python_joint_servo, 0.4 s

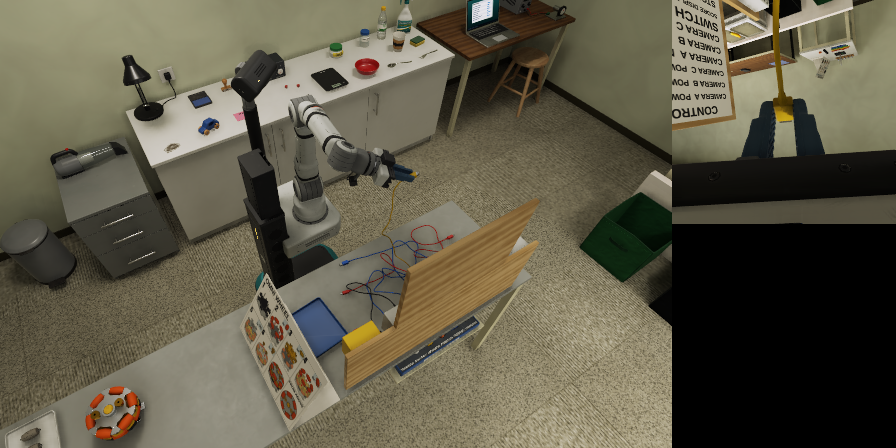R joints 101 -1 82 62 82 -74, 167 -464 608, 81 -38 -44, 43 90 3, 16. Torso joints 420. Base. Camera -477 -1093 1481, 33 53 -78, 85 -53 -1
arm.servo_j([1.764, -0.023, 1.432, 1.076, 1.432, -1.284])
arm.gripper.move(0.016)
torso.move(0.420)
base.move(0.000, 0.000, 0.000)

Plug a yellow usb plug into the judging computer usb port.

arm.servo_j([1.816, 0.026, 1.147, 1.272, 1.537, -1.123])
arm.gripper.move(0.000)
